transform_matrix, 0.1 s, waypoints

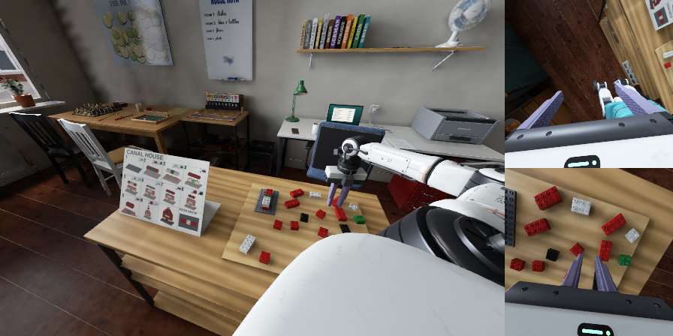R 199 -670 97, 0 0 -100, -83 -56 0, 29. L 358 257 494, 0 0 -100, 0 -100 0, 128. Base. Head -49 33. Camera 128 -68 597, 55 -64 -55, -76 -65 0
right matrix: 0.559 -0.829 0.000 0.199 -0.829 -0.559 0.000 -0.670 0.000 0.000 -1.000 0.097; gripper: 0.029
left matrix: 1.000 0.001 0.001 0.358 0.001 -1.000 0.000 0.257 0.001 0.000 -1.000 0.494; gripper: 0.128
base: 0.000 0.000 0.000
head: -0.861 0.578

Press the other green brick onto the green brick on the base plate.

right matrix: 0.534 -0.845 -0.001 0.175 -0.845 -0.534 0.003 -0.684 -0.003 -0.001 -1.000 0.090
left matrix: 1.000 0.002 0.001 0.359 0.002 -1.000 0.000 0.257 0.001 0.000 -1.000 0.493
head: -0.859 0.577
